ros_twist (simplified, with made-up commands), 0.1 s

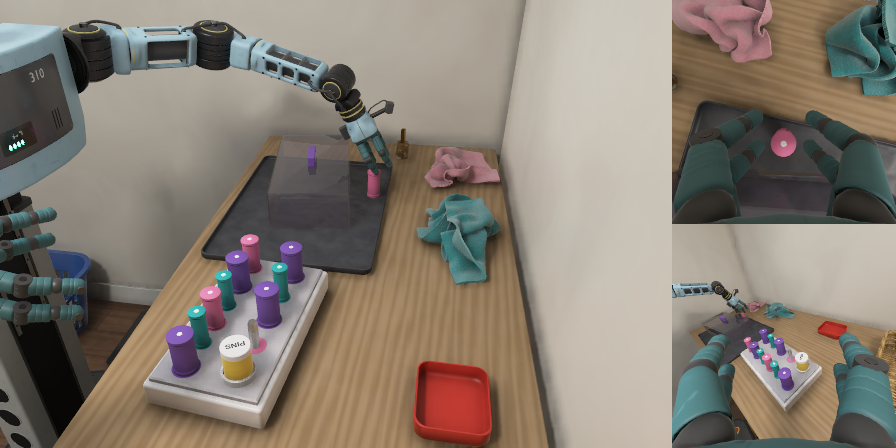R 426 -319 323, 60 76 -26, 74 -65 -17, 112, tips 19 -66 131, 19 66 131, -19 66 131, -19 -66 131. L 639 486 102, 45 14 -88, 31 -95 0, 44, tips 19 30 131, 19 -30 131, -19 -30 131, -19 30 131. Base. Camera 864 -713 682, -23 82 -53, 96 27 -1

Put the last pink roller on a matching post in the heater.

right_twist: {linear: {x: 0.000, y: 0.000, z: 0.000}, angular: {x: 0.00, y: 0.00, z: 0.00}}
right_gripper: {position: 0.112}
right_thumb: {thumb_x: 0.000, thumb_y: 0.000, thumb_z: 0.000}
right_index: {index_x: 0.000, index_y: 0.000, index_z: 0.000}
right_middle: {middle_x: 0.000, middle_y: 0.000, middle_z: 0.000}
right_ring: {ring_x: 0.000, ring_y: 0.000, ring_z: 0.000}
left_twist: {linear: {x: 0.000, y: 0.001, z: -0.063}, angular: {x: 0.00, y: 0.00, z: 0.00}}
left_gripper: {position: 0.043}
left_thumb: {thumb_x: 0.000, thumb_y: 0.000, thumb_z: 0.000}
left_index: {index_x: 0.000, index_y: 0.011, index_z: 0.001}
left_middle: {middle_x: 0.000, middle_y: 0.000, middle_z: 0.000}
left_ring: {ring_x: 0.000, ring_y: -0.013, ring_z: 0.000}
cmd_vel: {linear: {x: 0.000, y: 0.000}, angular: {z: 0.00}}
